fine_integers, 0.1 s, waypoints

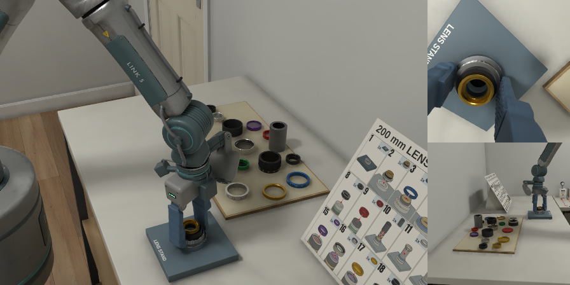R 463 -279 49, 9 6 -99, 90 41 10, 54. Base. Camera 172 -1038 757, 33 78 -53, 92 -40 0
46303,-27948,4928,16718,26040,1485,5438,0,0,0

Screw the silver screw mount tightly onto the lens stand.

46423,-28752,4888,20656,22818,1218,4117,21,-12,-4
